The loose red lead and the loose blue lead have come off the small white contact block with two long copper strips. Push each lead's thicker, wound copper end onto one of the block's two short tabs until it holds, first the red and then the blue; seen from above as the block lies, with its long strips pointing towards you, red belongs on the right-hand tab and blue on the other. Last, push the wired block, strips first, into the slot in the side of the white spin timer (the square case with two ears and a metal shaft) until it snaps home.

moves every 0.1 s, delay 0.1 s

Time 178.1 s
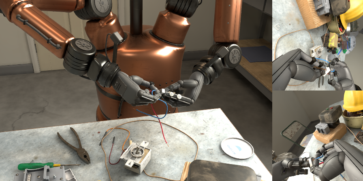C531 R512592399589534531523526406000t513532589i517544590m506538553r492536546e409543453 L518594401405484473497419559000t512465604i520458606m505456605r492464547e561515467

hold
hold
hold
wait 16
Lt505491497i499502499
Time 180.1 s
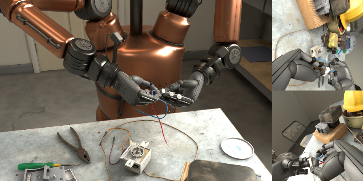C531 R512592399589534531523526406000t513532589i517544590m506538553r492536546e409543453 L518594401405484473497419559000t512465604i520458606m505456605r492464547e561515467

hold
hold
hold
hold
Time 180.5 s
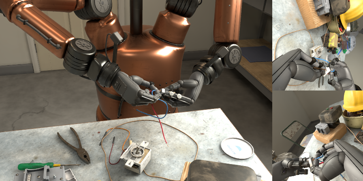C531 R512592399589534531523526406000t513532589i517544590m506538553r492536546e409543453 L518593401405484473497419559000t512465604i519459605m505456605r492464547e561515467

hold
hold
hold
hold
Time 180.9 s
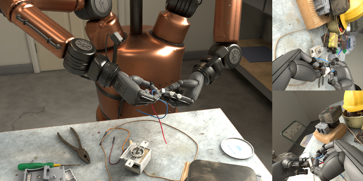C531 R512592399589533531523526406000t513532589i517543590m506538553r492536546e409543453 L518593401405484473497419559000t512466604i519459605m505456605r492464547e561515467

hold
hold
hold
hold
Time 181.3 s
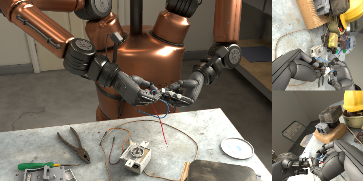C531 R512592399589533531523526406000t514532589i517543590m506538553r492536546e409543453 L518593401405484473497419559000t512466604i519459605m505456605r492464547e561515467

hold
hold
hold
hold
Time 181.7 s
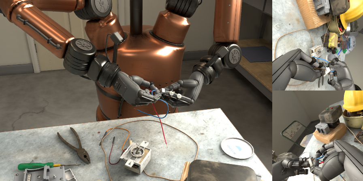C531 R512592399589533531523526406000t514532589i517543590m506538553r492536546e409543453 L518593401405484473497419559000t512466604i519459605m505456605r492464547e561515467

hold
hold
hold
hold
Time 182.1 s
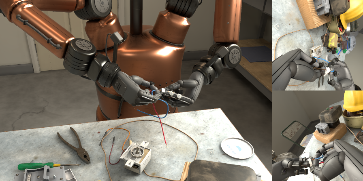C531 R512592399589533531523526406000t514532589i517543590m506538553r492536546e409543453 L518593401405484473497419559000t512466604i519459605m505456605r492464547e561515467

hold
hold
hold
hold
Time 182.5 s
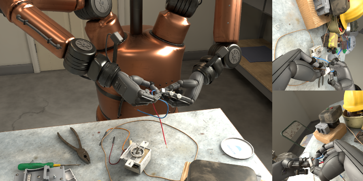C531 R512592399589533531523526406000t514532589i517543590m506538553r492536546e409543453 L518593401405484473497419559000t512466604i519459605m505456605r492464547e561515467

hold
hold
hold
hold
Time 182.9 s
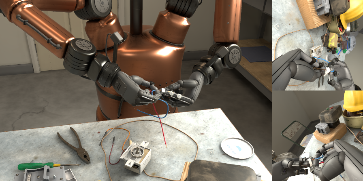C531 R512592399589533531523526406000t514532589i517543590m506538553r492536546e409543453 L518593401405484473497419559000t512466604i519459605m505456605r492464547e561515467

hold
hold
hold
hold
hold
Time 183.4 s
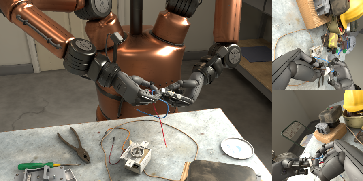C531 R512592399589533531523526406000t514532589i517543590m506538553r492536546e409543453 L518593401405484473497419559000t512466604i519459605m505456605r492464547e561515467

hold
hold
hold
hold
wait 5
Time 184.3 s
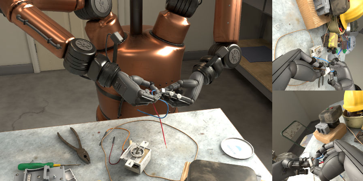C531 R512592399589533531523526406000t514532589i517543590m506538553r492536546e409543453 L518593401405484473497419559000t512466604i519459605m505456605r492464547e561515467

hold
hold
hold
hold
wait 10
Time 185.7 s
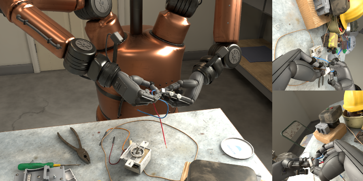C531 R512592399589533531523526406000t514532589i517543590m506538553r492536546e409543453 L518593401405484473497419559000t512466604i519459605m505456605r492464547e561515467

hold
hold
hold
hold
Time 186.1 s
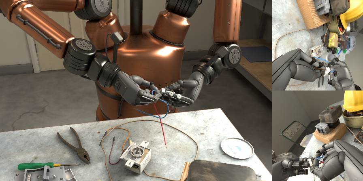C531 R512592399589533531523526406000t514532589i517543590m506538553r492536546e409543453 L518593401405484473497419559000t512466604i519459605m505456605r492464547e561515467

hold
hold
hold
hold
hold
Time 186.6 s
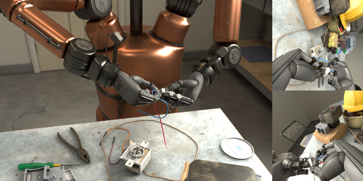C531 R512592399589533531523526406000t514532589i517543590m506538553r492536546e409543453 L518593401405484473497419559000t512466604i519459605m505456605r492464547e561515467

hold
hold
hold
hold
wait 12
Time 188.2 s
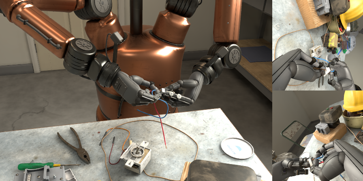C531 R512592399589533531523526406000t514532589i517543590m506538553r492536546e409543453 L518594401405484473497419559000t512466604i519459605m505456605r492464547e561515467

hold
hold
hold
hold
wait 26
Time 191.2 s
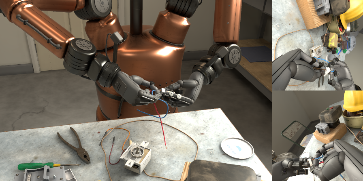C531 R512592399589533531523526406000t514532589i517543590m506538553r492536546e409543453 L518594401405484473497419559000t512466604i519459605m505456605r492464547e561515467

hold
hold
hold
hold
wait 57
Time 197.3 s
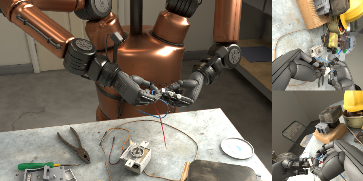C531 R512592399589533531523526406000t514532589i517543590m506538553r492536546e409543453 L518594401405484473497419559000t512466604i519459605m505456605r492464547e561515467

hold
hold
hold
hold
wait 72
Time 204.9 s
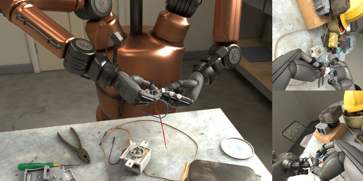C531 R512592399589533531523526406000t514532589i517543590m506538553r492536546e409543453 L518594401405484473497419559000t512466604i519459605m505456605r492464547e561515467

hold
hold
hold
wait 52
L493496498
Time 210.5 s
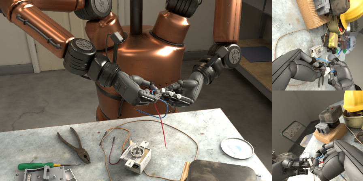C531 R512592399589533531523526406000t514532589i517543590m506538553r492536546e409543453 L518594401405484473497419559000t512466604i519459605m505456605r492464547e561515467

L492495497
L491494497
L490494497
hold
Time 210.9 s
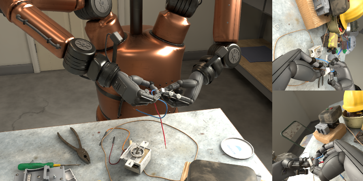C531 R512592399589533531523526406000t514532589i517543590m506538553r492536546e409543453 L518593401405484473497419559000t511466604i519460605m505456605r492464547e561515467

hold
hold
Lt507489497i500499500
hold
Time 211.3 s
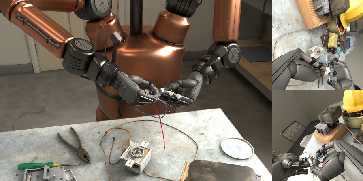C531 R512592399589533531523526406000t514532589i517543590m506538553r492536546e409543453 L518593401405484473497419559000t511466604i519460605m505456605r492464547e560515467

hold
hold
hold
hold
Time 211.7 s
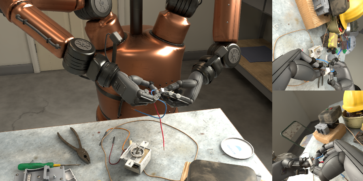C531 R512592399589533531523526406000t515532589i517543590m506538553r492536546e409543453 L518593401405484473497419559000t511465604i519460605m505456605r492464547e560515467

hold
hold
hold
hold
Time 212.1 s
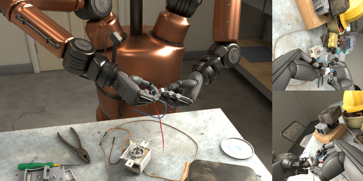C531 R512592399589533531523526406000t515532589i517543590m506538553r492536546e409543453 L518593401405484473497419559000t511465605i519460605m505456605r492464547e560515467

hold
hold
hold
hold
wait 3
